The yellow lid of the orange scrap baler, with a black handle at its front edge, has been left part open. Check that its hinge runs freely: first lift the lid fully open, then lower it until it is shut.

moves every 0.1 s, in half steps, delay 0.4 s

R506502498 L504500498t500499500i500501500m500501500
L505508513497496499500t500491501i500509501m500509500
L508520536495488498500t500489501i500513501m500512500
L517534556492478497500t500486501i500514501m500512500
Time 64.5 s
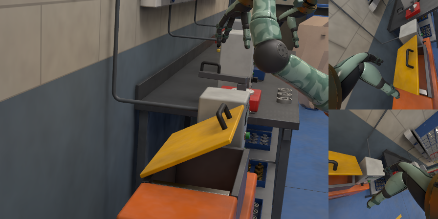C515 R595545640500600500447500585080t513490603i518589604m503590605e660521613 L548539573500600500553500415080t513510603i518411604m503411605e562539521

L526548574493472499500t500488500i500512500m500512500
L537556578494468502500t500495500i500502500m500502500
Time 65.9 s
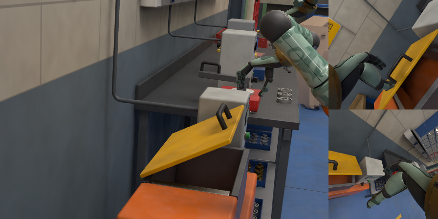C515 R595545640501600500447500585080t513490603i518589604m503590605e660521613 L568576605471596501588527461046t512490604i518432605m504431605e568526550

L498508501502498504500
hold
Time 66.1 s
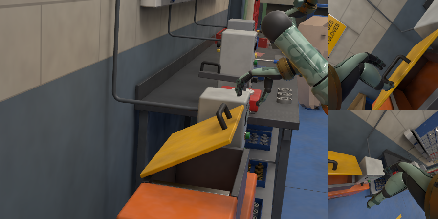C515 R595545640501600500447500585080t513490603i518589604m503590605e659521613 L567583608463593504587536466046t512490604i518432605m504431605e571526558

hold
hold
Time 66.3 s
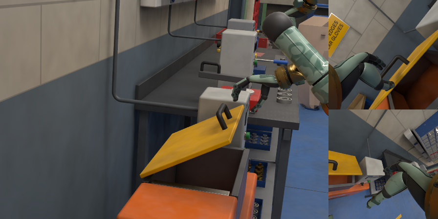C515 R595545640501600500447500585080t513490603i518589604m503590605e659521613 L565587610458591506585542469046t512490604i518432605m504431605e573527563

hold
hold
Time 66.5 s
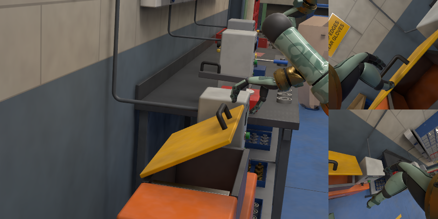C515 R594545640501600500447500585080t513490603i518589604m503590605e660521613 L564587610457590506585542470046t512490604i518432605m504431605e573528565

L504500500
hold
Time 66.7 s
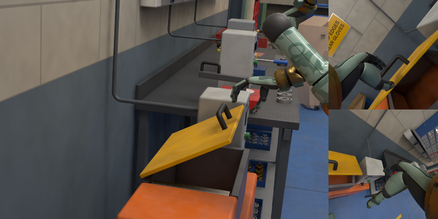C515 R595545640501600500447500585080t513490603i518589604m503590605e660521613 L564587610457590506585542470046t512490604i518432605m504431605e573528565

hold
L506502498t500498500i500501500
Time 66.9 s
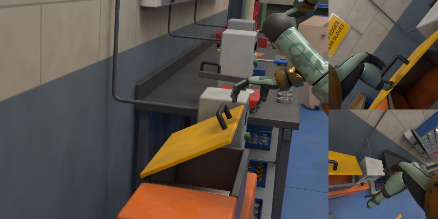C515 R595545640500600500447500585080t513490603i518589604m503590605e660521613 L564587610457590506585542470046t512490604i518432605m504431605e573528565

L508518499502500506500t500494500i500505500m500504500
L510538498503500512500e517516541
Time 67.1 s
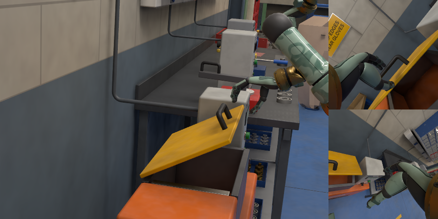C515 R595545640501600500447500585080t513490603i518589604m503590605e660521613 L564587610457590506585542470046t512490604i518432605m504431605e573528565

L504548500504502514500i500505500m500504500e524518548
L497548503504502514500t500496500i500505500m500504500
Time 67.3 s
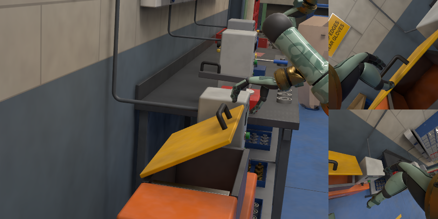C515 R595545640501600500447500585080t513490603i518589604m503590605e660521613 L565587610457590506585542470046t512490604i518432605m504431605e573528565

L488538503503500512500i500505500m500504500
L482526503502500510500t500497500i500504500m500504500
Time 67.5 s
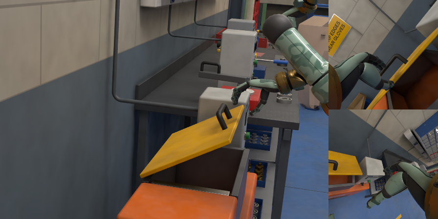C515 R595545640501600500447500585080t513490603i518589604m503590605e660521613 L565590610455589507584545470041t512487604i518434605m504433605e573529567

L481516501t500497500i500504500m500504500
L487510501502500504500t500497500i500504500m500504500
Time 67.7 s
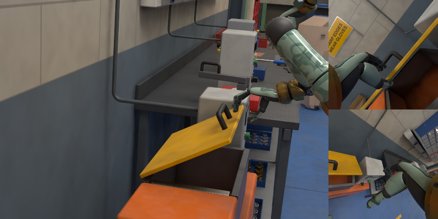C515 R595545640501600500447500585080t513490603i518589604m503590605e660521613 L565596611450586509581550470036t512485604i518437605m504435605e576531572

L494506500502500504500t500496500i500504500m500504500
L496504500502500504500i500504500m500504500
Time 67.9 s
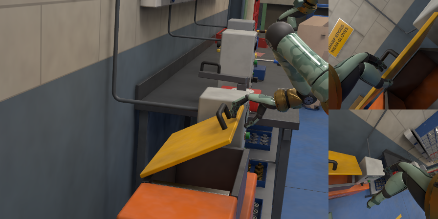C515 R595545640500600500447500585080t513490603i518589604m503590605e660521613 L563600611446584509579554471031t512483604i518440605m504438605e577534576

L498502501t500496500i500499500m500504500
L500500500t500496500m500504500
